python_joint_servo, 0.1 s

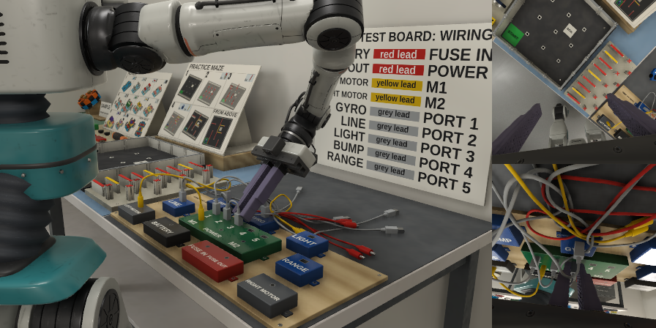R joints 56 104 -93 108 -58 87 -139, 121 -404 53, -48 54 -69, -76 -65 1, 13. L joints 122 1 -95 69 -59 97 -111, 438 -41 330, 0 0 -100, 0 -100 0, 128. Torso joints 336. Base. Camera -709 -447 364, 97 4 -25, 4 -100 0
right.servo_j([0.983, 1.815, -1.620, 1.884, -1.007, 1.510, -2.425])
right.gripper.move(0.013)
left.servo_j([2.125, 0.019, -1.658, 1.205, -1.026, 1.698, -1.942])
left.gripper.move(0.128)
torso.move(0.336)
base.move(0.000, 0.000, 0.000)

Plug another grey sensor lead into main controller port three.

right.servo_j([0.976, 1.815, -1.639, 1.893, -1.026, 1.460, -2.428])
right.gripper.move(0.000)
left.servo_j([2.126, 0.009, -1.658, 1.190, -1.025, 1.704, -1.947])
torso.move(0.334)
